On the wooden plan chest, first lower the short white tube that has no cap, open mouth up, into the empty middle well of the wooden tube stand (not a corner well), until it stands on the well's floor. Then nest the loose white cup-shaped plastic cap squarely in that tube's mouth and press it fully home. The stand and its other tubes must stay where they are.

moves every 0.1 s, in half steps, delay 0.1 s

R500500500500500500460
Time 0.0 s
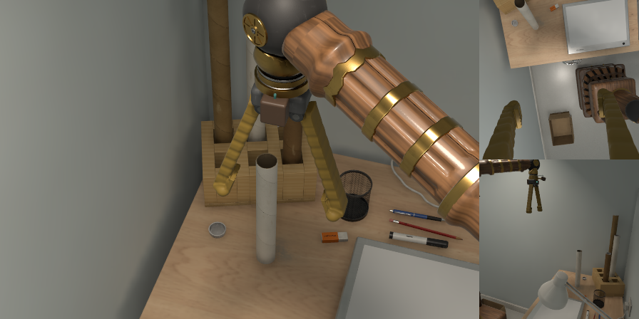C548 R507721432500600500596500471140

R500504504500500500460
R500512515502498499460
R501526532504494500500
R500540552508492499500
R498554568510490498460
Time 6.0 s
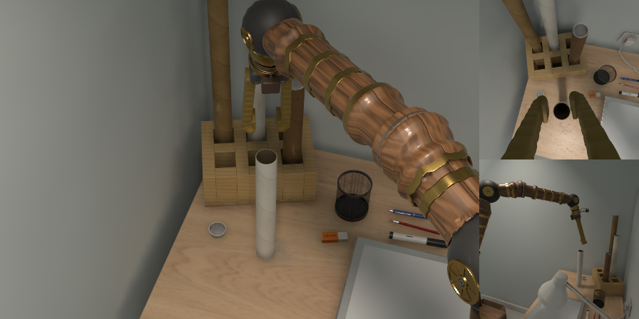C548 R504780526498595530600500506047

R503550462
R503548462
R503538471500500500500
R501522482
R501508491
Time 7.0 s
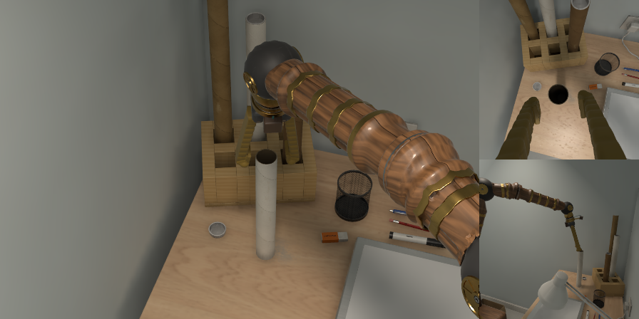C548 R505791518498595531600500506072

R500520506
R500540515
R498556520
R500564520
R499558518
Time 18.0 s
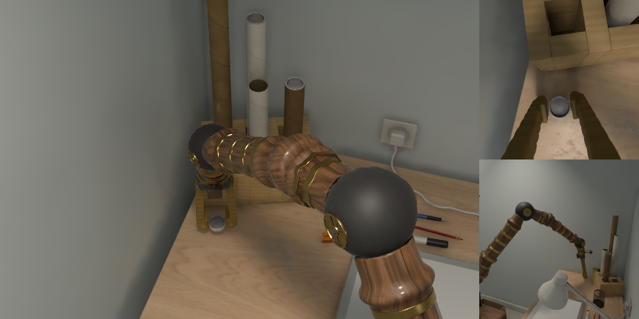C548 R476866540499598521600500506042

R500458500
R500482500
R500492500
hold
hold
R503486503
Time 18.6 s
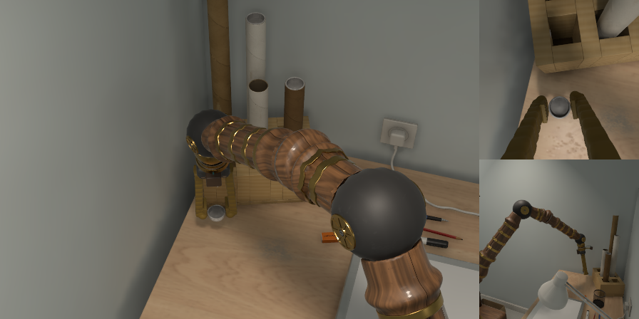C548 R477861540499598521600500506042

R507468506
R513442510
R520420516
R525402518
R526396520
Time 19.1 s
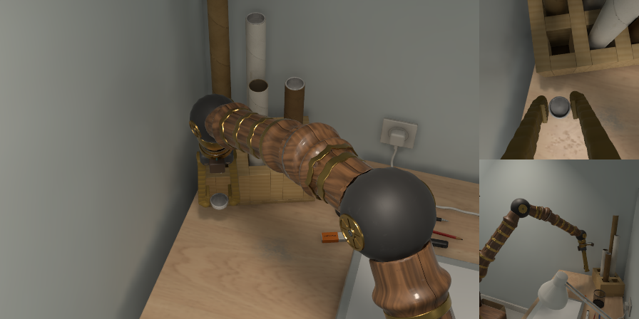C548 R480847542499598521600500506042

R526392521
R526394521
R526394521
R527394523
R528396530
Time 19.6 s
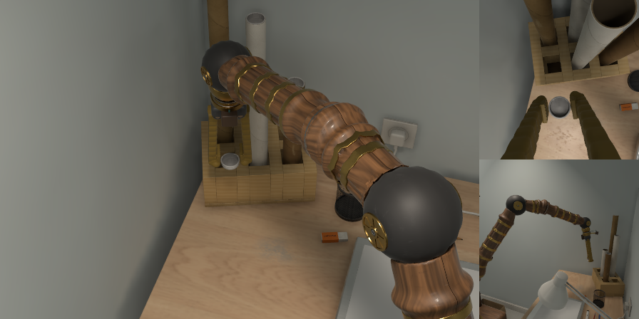C548 R487818548499598520600500506042

R527400534
R531406543
R536412554
R538426569
R534442577
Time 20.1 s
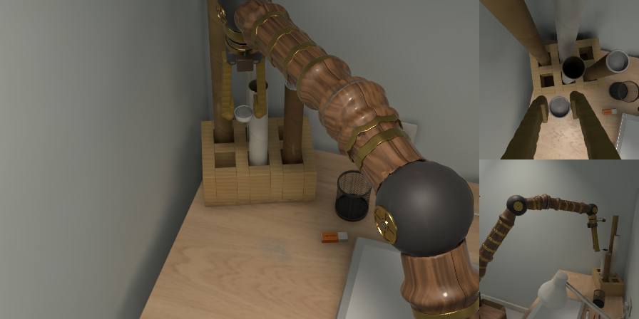C548 R495792559498598520600500506042

R530470572
R521490556
R513510536
R505520517
R500516504
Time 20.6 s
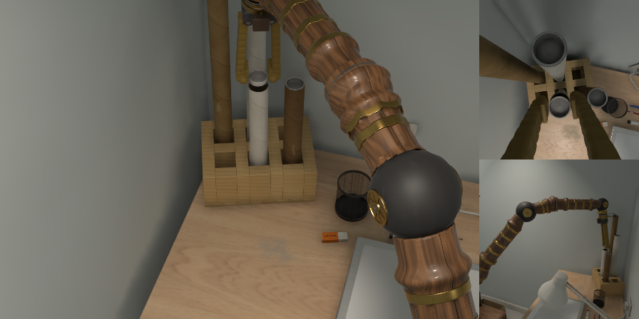C548 R501788574499598520600500506042

hold
hold
hold
R500504500
R502508499
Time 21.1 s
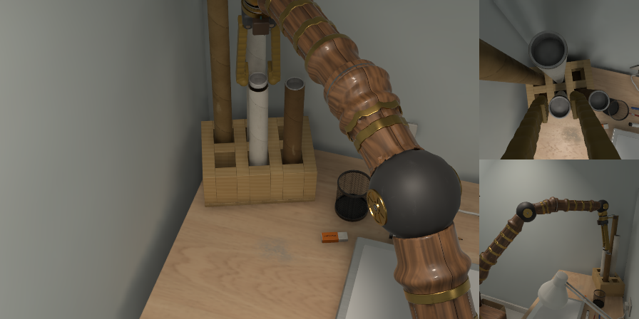C548 R501789574499598521600500506042

R502510499
R499510498
R500510500
R500508500
R500504500
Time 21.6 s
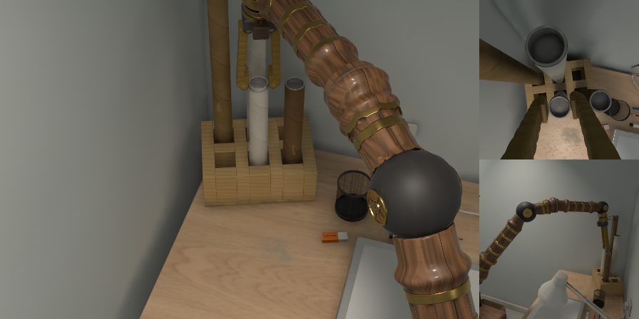C548 R501792574499598521600500506042

hold
hold
R500500500500500500510
R500500500500500500507
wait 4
R501494502
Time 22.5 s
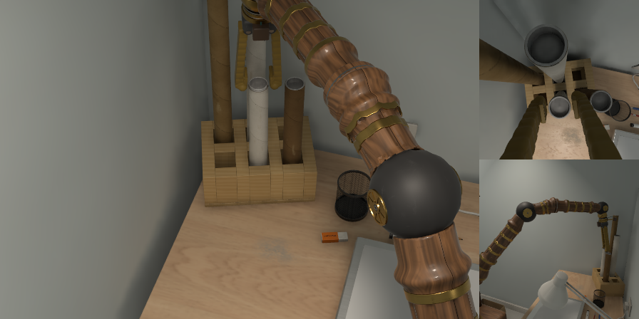C548 R501793574499598521600500506049

R500488504
R500484506
R499482509
R500486506
hold
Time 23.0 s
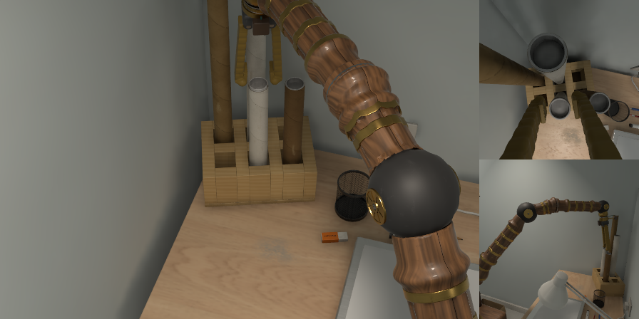C548 R501789576499598521600500506049

R500498500
R500500500500500500471
hold
hold
hold
hold
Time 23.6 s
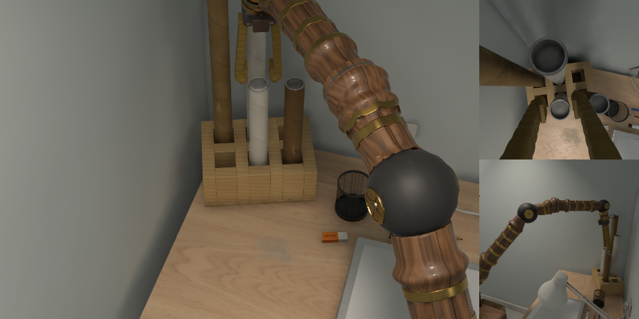C548 R501789576499598520600500506042

hold
hold
hold
hold
R500504500
R500512500
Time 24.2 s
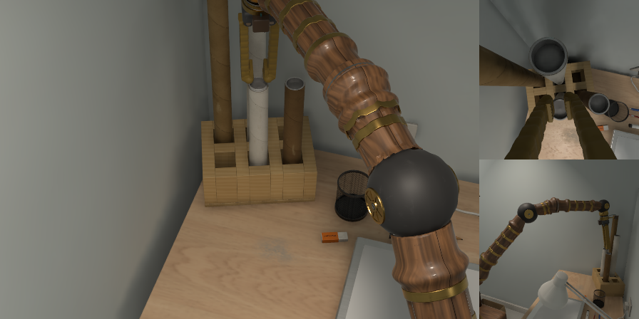C548 R501789576499598521600500506020

R500516500
R500520500
R500522500
R499528503
R499534503
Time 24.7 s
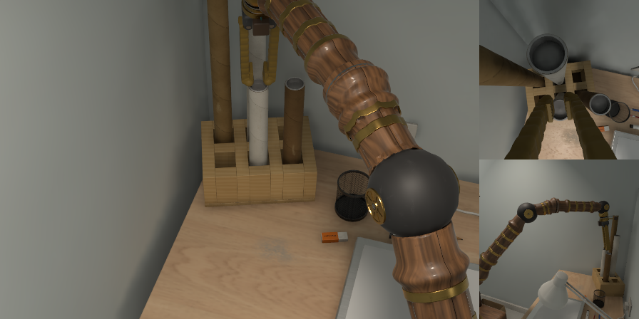C548 R501791576499598521600500506020

R499538503
R499540503
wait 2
R499526503
R501510502
R500482496
R501454482503500501534
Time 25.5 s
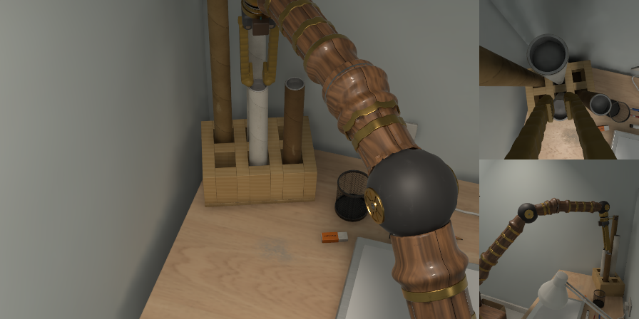C548 R501791576499598520600500506020

R502440454
R504448427500500500540
R505460413500500500540
R507470413500500500540
R506480432500500500540
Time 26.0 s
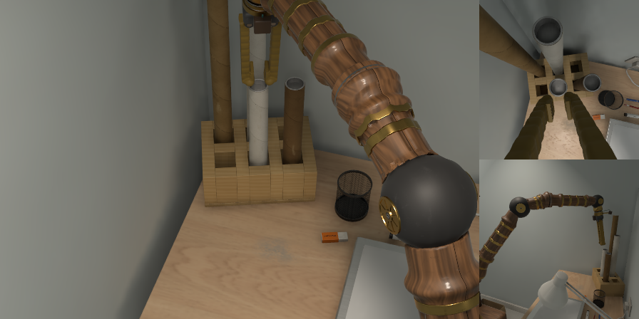C548 R502779560498598521600500506025

R502488458497500499540
R500494480497500499540
R500498494498500501540
R502498499498500501535
hold
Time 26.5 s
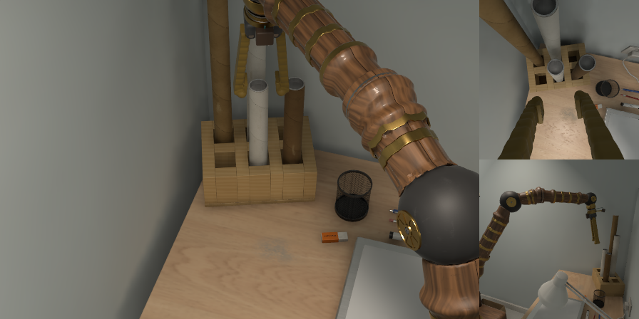C548 R503777552498598521600500506068

hold
hold
hold
hold
hold
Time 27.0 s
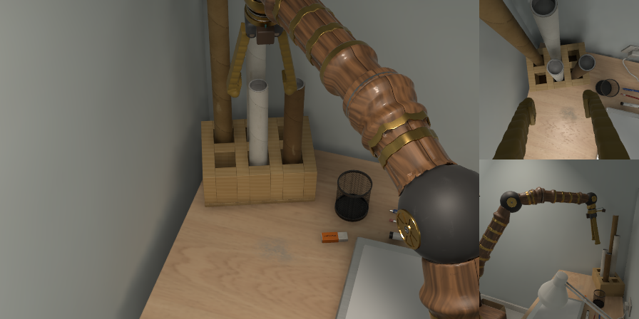C548 R503777552499598521600500506090

hold
hold
hold
hold
hold
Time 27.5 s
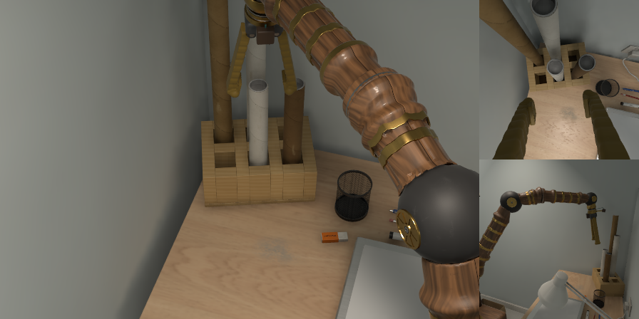C548 R503777552499598521600500506090

done
